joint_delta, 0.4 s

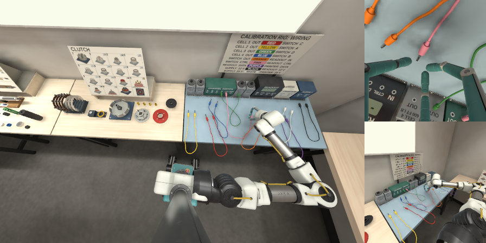R joints 115 90 -116 124 62 -62 -41, 582 -488 51, 52 -7 -85, 13 99 0, 22, tips 0 -35 199, 8 4 200, -7 4 200. Torso joints 287. Base. Camera 109 -4 925, 36 5 -93, 13 -99 -1

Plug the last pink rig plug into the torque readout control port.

R495518498506500512473501i500500500m499500500 B500500500
